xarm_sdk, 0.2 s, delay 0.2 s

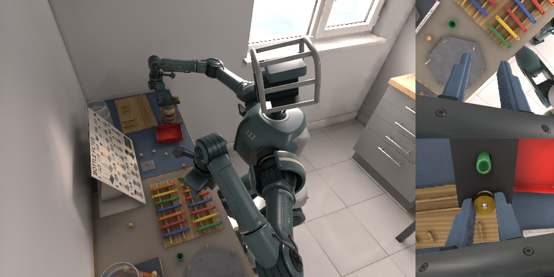R 529 -427 171, 1 1 -100, -47 89 0, 24. L 303 287 340, 13 -11 -98, -65 -76 0, 32. Base. Camera 296 734 979, -2 -72 -69, -100 2 2
right.set_servo_cartesian([528.6, -426.7, 171.1, 179.9, 0.5, -152.3])
right.set_gripper_position(189)
left.set_servo_cartesian([302.7, 287.4, 340.3, 179.9, -10.0, -40.1])
left.set_gripper_position(250)
base.move(0.0, 0.0, 0.0)

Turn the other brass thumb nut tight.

right.set_servo_cartesian([528.7, -426.8, 169.1, 179.5, 0.2, -152.1])
right.set_gripper_position(266)
left.set_servo_cartesian([303.1, 286.9, 340.5, 179.9, -10.0, -40.2])
